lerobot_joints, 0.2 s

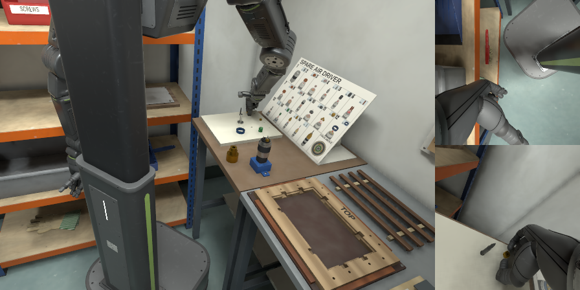R joints 49 17 -98 42 72 -11 4, 566 -117 811, 0 0 -100, 84 54 0, 11, tips 14 22 90, 15 56 91, 5 36 62, -8 33 56, -18 33 50. L joints -25 9 -8 33 9 -25 11, -111 273 624, -81 -5 -58, -56 -18 81, 81, tips 13 10 103, 18 -89 104, 3 -90 105, -11 -90 102, -24 -88 86. Torso joints 925. Base. Camera -521 -512 1375, 75 37 -55, 49 -87 9
{"right_j1.pos": 49.5, "right_j2.pos": 17.2, "right_j3.pos": -98.3, "right_j4.pos": 42.0, "right_j5.pos": 71.5, "right_j6.pos": -11.4, "right_j7.pos": 4.3, "right_grip.pos": 14, "right_thumb_x.pos": 14.4, "right_thumb_y.pos": 22.3, "right_thumb_z.pos": 90.0, "right_index_x.pos": 14.5, "right_index_y.pos": 55.5, "right_index_z.pos": 90.8, "right_middle_x.pos": 5.4, "right_middle_y.pos": 36.4, "right_middle_z.pos": 62.3, "right_ring_x.pos": -8.2, "right_ring_y.pos": 33.5, "right_ring_z.pos": 55.5, "right_little_x.pos": -17.6, "right_little_y.pos": 33.1, "right_little_z.pos": 50.0, "left_j1.pos": -25.3, "left_j2.pos": 9.0, "left_j3.pos": -8.0, "left_j4.pos": 32.9, "left_j5.pos": 9.5, "left_j6.pos": -25.4, "left_j7.pos": 10.7, "left_grip.pos": 100, "left_thumb_x.pos": 12.6, "left_thumb_y.pos": 10.5, "left_thumb_z.pos": 103.3, "left_index_x.pos": 17.7, "left_index_y.pos": -89.1, "left_index_z.pos": 104.2, "left_middle_x.pos": 3.4, "left_middle_y.pos": -89.6, "left_middle_z.pos": 105.2, "left_ring_x.pos": -10.5, "left_ring_y.pos": -90.1, "left_ring_z.pos": 102.1, "left_little_x.pos": -23.7, "left_little_y.pos": -87.9, "left_little_z.pos": 85.7, "t1.pos": 925.2, "forward.pos": 0.0, "left.pos": 0.0, "turn_left.pos": 0.0}

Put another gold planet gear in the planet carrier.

{"right_j1.pos": 49.4, "right_j2.pos": 17.2, "right_j3.pos": -98.3, "right_j4.pos": 41.8, "right_j5.pos": 71.7, "right_j6.pos": -11.4, "right_j7.pos": 4.1, "right_grip.pos": 7, "right_thumb_x.pos": 14.4, "right_thumb_y.pos": 26.3, "right_thumb_z.pos": 90.0, "right_index_x.pos": 14.5, "right_index_y.pos": 51.6, "right_index_z.pos": 91.8, "right_middle_x.pos": 5.3, "right_middle_y.pos": 36.4, "right_middle_z.pos": 62.4, "right_ring_x.pos": -8.2, "right_ring_y.pos": 33.5, "right_ring_z.pos": 55.7, "right_little_x.pos": -18.2, "right_little_y.pos": 33.1, "right_little_z.pos": 49.3, "left_j1.pos": -25.4, "left_j2.pos": 9.0, "left_j3.pos": -8.0, "left_j4.pos": 33.1, "left_j5.pos": 9.5, "left_j6.pos": -25.4, "left_j7.pos": 10.8, "left_grip.pos": 100, "left_thumb_x.pos": 12.6, "left_thumb_y.pos": 10.4, "left_thumb_z.pos": 103.3, "left_index_x.pos": 17.7, "left_index_y.pos": -89.0, "left_index_z.pos": 104.2, "left_middle_x.pos": 3.4, "left_middle_y.pos": -89.5, "left_middle_z.pos": 105.2, "left_ring_x.pos": -10.5, "left_ring_y.pos": -90.1, "left_ring_z.pos": 102.1, "left_little_x.pos": -23.6, "left_little_y.pos": -87.9, "left_little_z.pos": 85.7, "t1.pos": 925.1, "forward.pos": -0.1, "left.pos": 0.0, "turn_left.pos": 0.0}
